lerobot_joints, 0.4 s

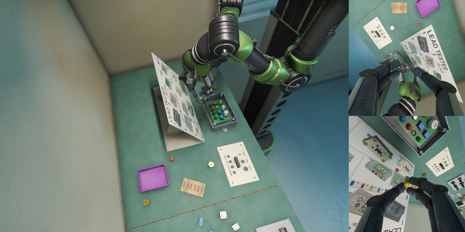R joints -53 -11 112 -37 -85 -70, 373 62 198, 25 40 -88, -66 74 14, 2, tips 0 -10 145, 12 12 146, -12 6 145. L joints -8 -1 138 23 -102 155, 422 129 377, 0 0 -100, 71 -71 0, 28, tips 0 23 145, 12 -22 147, -12 -22 147. Torso joints 792. Base. Camera 615 533 926, -12 -51 -85, -92 38 -9
{"right_j1.pos": -52.5, "right_j2.pos": -10.8, "right_j3.pos": 111.6, "right_j4.pos": -36.7, "right_j5.pos": -84.7, "right_j6.pos": -69.7, "right_grip.pos": 1, "right_thumb_x.pos": 0.0, "right_thumb_y.pos": -9.6, "right_thumb_z.pos": 145.2, "right_index_x.pos": 11.5, "right_index_y.pos": 12.4, "right_index_z.pos": 146.5, "right_middle_x.pos": -11.5, "right_middle_y.pos": 5.6, "right_middle_z.pos": 145.4, "left_j1.pos": -8.4, "left_j2.pos": -1.1, "left_j3.pos": 137.6, "left_j4.pos": 23.0, "left_j5.pos": -101.7, "left_j6.pos": 155.1, "left_grip.pos": 22, "left_thumb_x.pos": 0.0, "left_thumb_y.pos": 23.1, "left_thumb_z.pos": 145.1, "left_index_x.pos": 11.5, "left_index_y.pos": -22.4, "left_index_z.pos": 146.9, "left_middle_x.pos": -11.5, "left_middle_y.pos": -22.3, "left_middle_z.pos": 146.6, "t1.pos": 791.9, "forward.pos": 0.0, "left.pos": 0.0, "turn_left.pos": 0.0}

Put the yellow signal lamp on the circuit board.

{"right_j1.pos": -61.2, "right_j2.pos": -10.1, "right_j3.pos": 98.6, "right_j4.pos": -36.5, "right_j5.pos": -68.6, "right_j6.pos": -103.1, "right_grip.pos": 0, "right_thumb_x.pos": 0.0, "right_thumb_y.pos": -6.9, "right_thumb_z.pos": 144.1, "right_index_x.pos": 11.5, "right_index_y.pos": 6.1, "right_index_z.pos": 144.0, "right_middle_x.pos": -11.5, "right_middle_y.pos": 5.6, "right_middle_z.pos": 144.7, "left_j1.pos": -8.3, "left_j2.pos": -1.1, "left_j3.pos": 137.6, "left_j4.pos": 23.1, "left_j5.pos": -101.7, "left_j6.pos": 155.1, "left_grip.pos": 23, "left_thumb_x.pos": 0.0, "left_thumb_y.pos": 23.2, "left_thumb_z.pos": 145.1, "left_index_x.pos": 11.5, "left_index_y.pos": -22.5, "left_index_z.pos": 146.8, "left_middle_x.pos": -11.5, "left_middle_y.pos": -22.4, "left_middle_z.pos": 146.5, "t1.pos": 791.9, "forward.pos": 0.2, "left.pos": 0.0, "turn_left.pos": 0.0}
